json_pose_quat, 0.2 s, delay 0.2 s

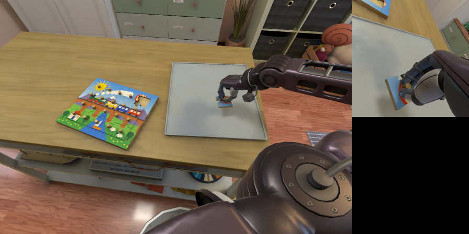R 341 -412 72, 0 0 -100, 99 12 0, 5, tips 13 29 104, 19 47 105, 5 47 105, -8 34 50, -18 34 46. Base. Head -34 55. Camera 109 -44 530, 47 -32 -82, -57 -82 0
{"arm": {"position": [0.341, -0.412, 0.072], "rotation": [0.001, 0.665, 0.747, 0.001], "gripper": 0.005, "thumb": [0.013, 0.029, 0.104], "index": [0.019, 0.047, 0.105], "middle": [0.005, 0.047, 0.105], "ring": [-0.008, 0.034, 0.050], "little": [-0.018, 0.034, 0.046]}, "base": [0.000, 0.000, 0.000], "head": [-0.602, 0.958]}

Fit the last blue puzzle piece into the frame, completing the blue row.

{"arm": {"position": [0.389, -0.357, 0.080], "rotation": [0.000, 0.565, 0.825, 0.002], "gripper": 0.000, "thumb": [0.014, 0.034, 0.103], "index": [0.020, 0.044, 0.105], "middle": [0.005, 0.045, 0.105], "ring": [-0.008, 0.033, 0.051], "little": [-0.018, 0.034, 0.045]}}
